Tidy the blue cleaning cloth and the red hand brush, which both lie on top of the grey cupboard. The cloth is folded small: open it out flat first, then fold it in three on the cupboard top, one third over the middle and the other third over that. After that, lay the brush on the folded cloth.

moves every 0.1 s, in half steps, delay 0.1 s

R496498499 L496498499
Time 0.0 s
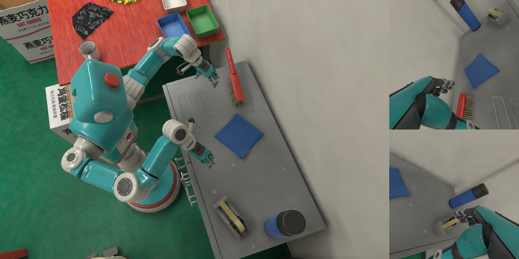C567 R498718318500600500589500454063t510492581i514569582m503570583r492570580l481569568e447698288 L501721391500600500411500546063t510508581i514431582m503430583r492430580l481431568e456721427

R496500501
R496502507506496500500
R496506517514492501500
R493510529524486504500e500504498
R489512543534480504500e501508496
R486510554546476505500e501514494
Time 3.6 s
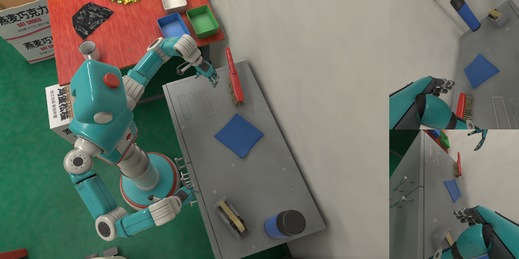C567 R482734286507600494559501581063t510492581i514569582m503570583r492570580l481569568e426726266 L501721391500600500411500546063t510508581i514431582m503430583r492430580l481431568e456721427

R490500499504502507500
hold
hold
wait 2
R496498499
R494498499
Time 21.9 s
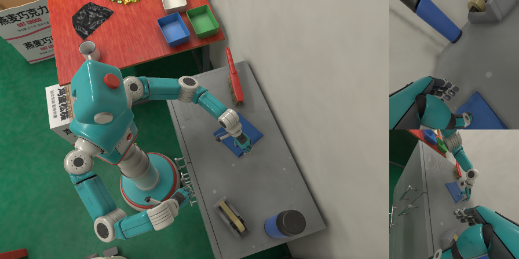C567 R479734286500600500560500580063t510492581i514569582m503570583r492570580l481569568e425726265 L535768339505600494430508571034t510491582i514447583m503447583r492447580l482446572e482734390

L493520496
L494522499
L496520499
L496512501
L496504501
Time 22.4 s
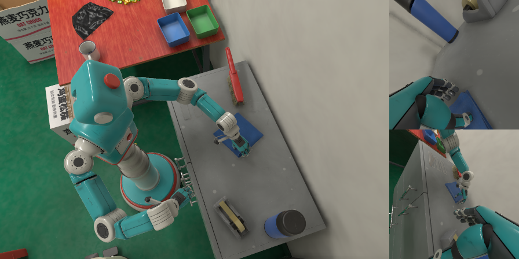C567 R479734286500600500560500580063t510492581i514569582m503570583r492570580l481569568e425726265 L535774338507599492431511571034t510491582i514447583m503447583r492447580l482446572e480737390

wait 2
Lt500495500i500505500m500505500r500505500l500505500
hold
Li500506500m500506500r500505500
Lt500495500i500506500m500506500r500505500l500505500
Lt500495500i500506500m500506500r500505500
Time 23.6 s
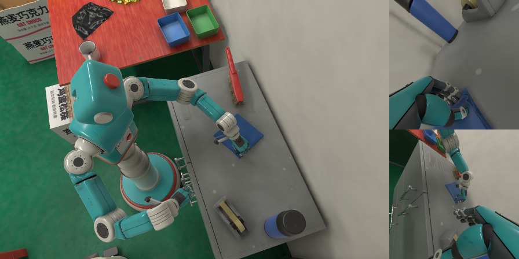C567 R479734286500600500560500580063t510492581i514569582m503570583r492570580l481569568e425726265 L534774338507599492431511571012t510482583i514460584m503460583r492457580l482457572e480737390

Li500507498m500506499r500505500l500506500
Lt500495500i500506499m500505500r500505500l500506500
Lt501493499i500505498m500506499r500505500l501506500
Lt501491499r500505500l501505500
Lm500503499r500506500
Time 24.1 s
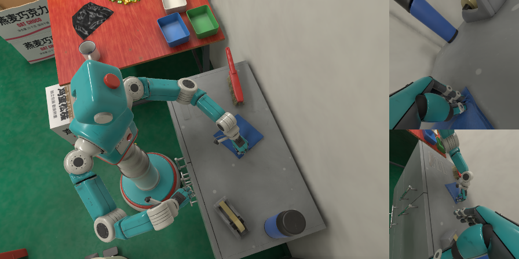C567 R479734286500600500560500580063t510492581i514569582m503570583r492570580l481569568e425726265 L534774338507599492431511571000t509477583i515468582m503467584r492465580l481467573e480737390

Lt502484495i498507497m500504498r500505500
Lt503475490i497511494m501508496
Lt504470487i497514493m501509495
hold
Lt504472487
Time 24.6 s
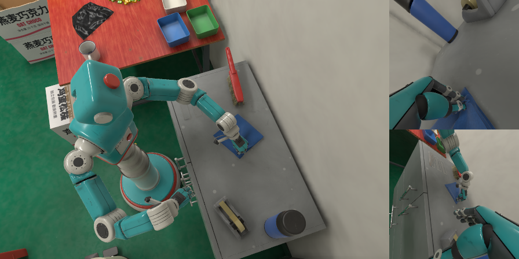C567 R479734286500600500560500580063t510492581i514569582m503570583r492570580l481569568e425726265 L534774338507599492431511571000t509475584i514468583m502469584r492471581l482470572e480737390

hold
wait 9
L496472507
L494444515
L490424522500502498500
L488416524499502498500
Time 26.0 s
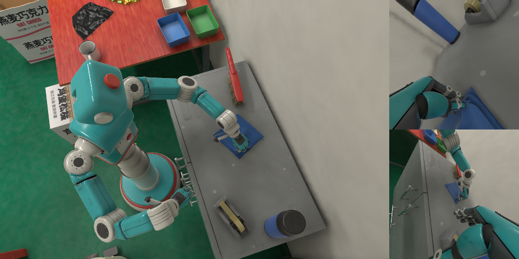C567 R479734286499600500560500580063t510492581i514569582m503570583r492570580l481569568e425726265 L534769340507599492431510572000t509474583i515468583m503468584r492471580l482470572e480735392

L485414525497504497500
L485414525495504497500
L483414525495504495500
L483414525493504494500
L482414524493506494500e499464520
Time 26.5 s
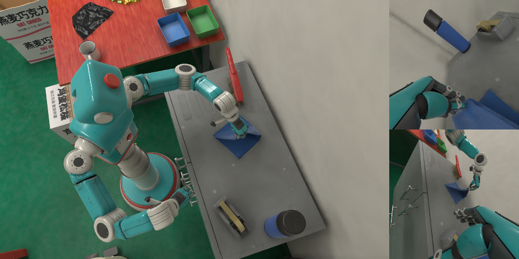C567 R479734286499600500560500580063t510492581i514569582m503570583r492570580l481569568e425726265 L531747346510599489434515573000t509474583i515468583m503469584r492471580l482470572e480727401

L482414524495506495500
L480416524495506495500
L476416521493506494500
L473416518491508494500
L469416515489510493500
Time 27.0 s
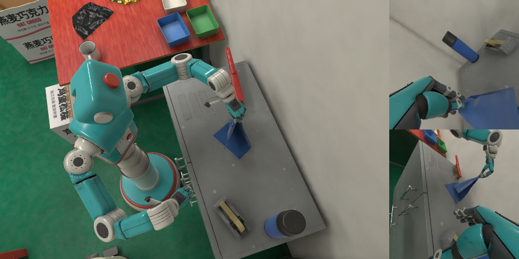C567 R479734286499600500560500580063t510492581i514569582m503570583r492570580l481569568e425726265 L527724352514597483439522576000t509474583i515468583m503469584r492471580l482470572e479718407

L469416515489510493500
L470418513491510494500
L472428512493510494500
L477442509493508494500
L486464507
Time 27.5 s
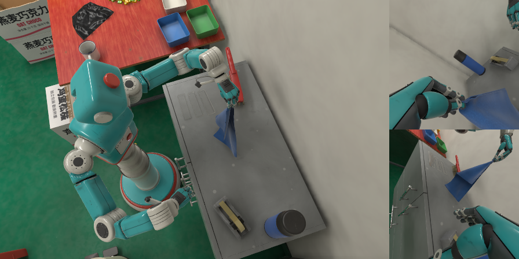C567 R479734286500600500560500580063t510492581i514569582m503570583r492570580l481569568e425726265 L521704356518595474446531578000t509474583i515468583m503469584r492471580l482470572e479712407

hold
L496498499
hold
hold
hold
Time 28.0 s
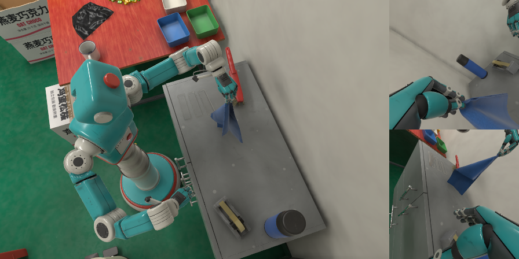C567 R479734286499600500560500580063t510492581i514569582m503570583r492570580l481569568e425726265 L519698357519594471449534579000t509473583i515468583m503469584r492471580l482470572e479711407

hold
L499500498
hold
hold
hold
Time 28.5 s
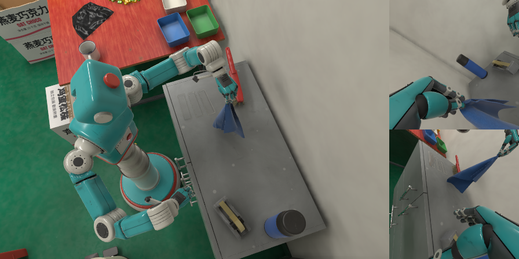C567 R479734286500600500560500580063t510492581i514569582m503570583r492570580l481569568e425726265 L519699357519594471449534579000t509473583i515468583m503469584r492471580l482470572e479711407

hold
hold
hold
hold
hold
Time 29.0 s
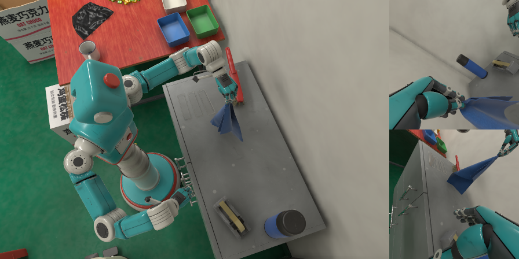C567 R479734286500600500560500580063t510492581i514569582m503570583r492570580l481569568e425726265 L519699357519594471449534579000t509473583i515468583m503469584r492471580l482470572e479711407

hold
hold
hold
hold
hold
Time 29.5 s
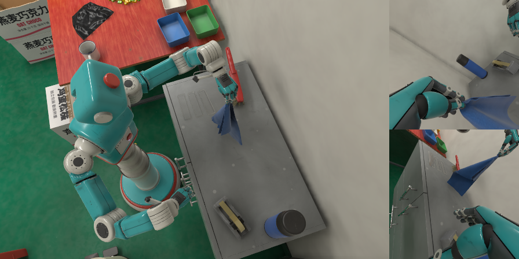C567 R479734286500600500560500580063t510492581i514569582m503570583r492570580l481569568e425726265 L519699357519594471449534579000t509473583i515468582m503469584r492471580l482470572e479711407

hold
hold
hold
hold
hold
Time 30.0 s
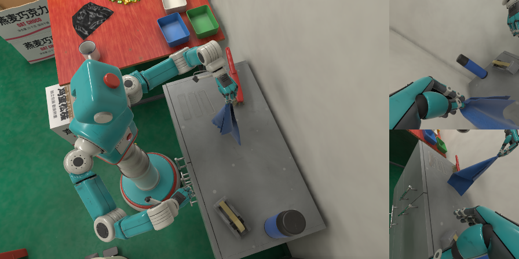C567 R479734286500600500560500580063t510492581i514569582m503570583r492570580l481569568e425726265 L519699357519594471449534579000t509473583i515468583m503469584r492471580l482470572e479711407

hold
hold
hold
hold
hold
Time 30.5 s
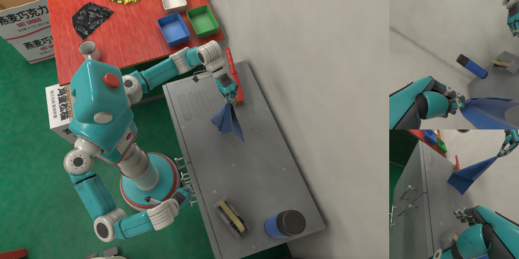C567 R479734286500600500560500580063t510492581i514569582m503570583r492570580l481569568e425726265 L519699357519594471449534579000t509473583i515468583m503468584r492471580l482470572e479711407

hold
hold
hold
hold
hold
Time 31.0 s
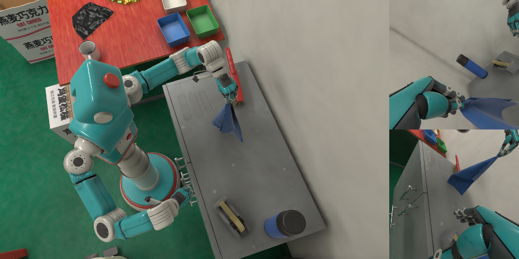C567 R479734286500600500560500580063t510492581i514569582m503570583r492570580l481569568e425726265 L519699357519594471449534579000t509473583i515468583m503468584r492471580l482470572e479711407

hold
hold
hold
hold
hold
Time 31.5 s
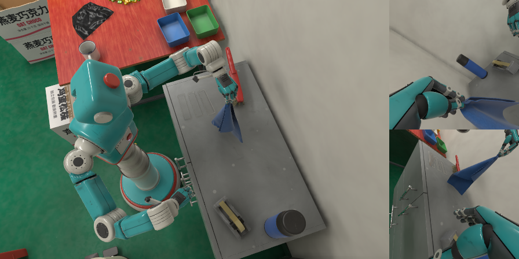C567 R479734286500600500560500580063t510492581i514569582m503570583r492570580l481569568e425726265 L519699357519594471449534579000t508473583i515468582m503468584r492471580l482470572e479711407

hold
hold
hold
hold
hold
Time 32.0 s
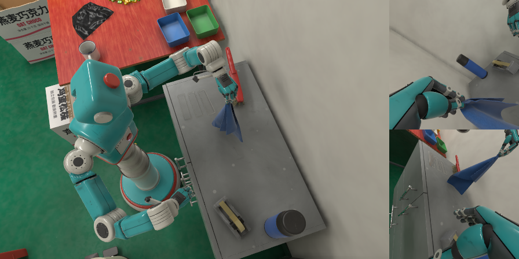C567 R479734286500600500560500580063t510492581i514569582m503570583r492570580l481569568e425726265 L519699357519594471449534579000t509473583i515468582m503468584r492471580l482470572e479711407

hold
hold
hold
hold
hold
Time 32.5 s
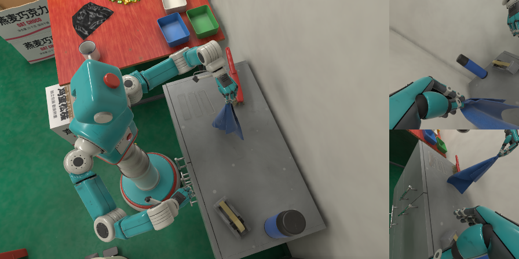C567 R479734286500600500560500580063t510492581i514569582m503570583r492570580l481569568e425726265 L519699357519594471449534579000t509472583i515468582m503468584r492471580l482470572e479711407

hold
hold
hold
hold
hold
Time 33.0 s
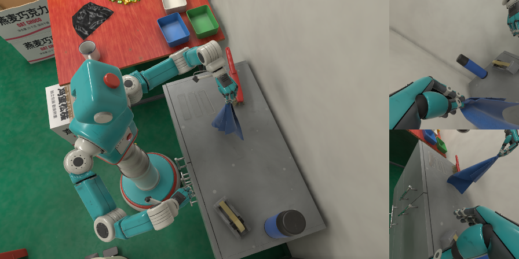C567 R479734286500600500560500580063t510492581i514569582m503570583r492570580l481569568e425726265 L519699357519594471449534579000t509472583i515468582m503468584r492471580l482470572e479711407

hold
hold
hold
hold
hold
